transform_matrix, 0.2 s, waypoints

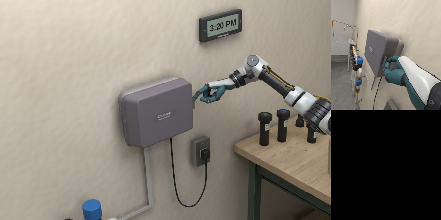R 515 -602 1172, 36 43 -83, 92 0 40, 0, tips 33 78 95, 28 108 122, 5 40 64, -10 38 59, -22 38 55. Camera 384 881 1884, 17 -89 -43, -98 -16 -6
matrix: -0.171 0.916 0.364 0.515 0.904 -0.001 0.428 -0.602 0.392 0.402 -0.828 1.172; gripper: 0.000; thumb: 0.033 0.078 0.095; index: 0.028 0.108 0.122; middle: 0.005 0.040 0.064; ring: -0.010 0.038 0.059; little: -0.022 0.038 0.055

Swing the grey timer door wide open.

matrix: -0.217 0.916 0.336 0.508 0.903 0.058 0.425 -0.594 0.370 0.396 -0.841 1.173; thumb: 0.033 0.079 0.095; index: 0.030 0.110 0.122; middle: 0.005 0.041 0.064
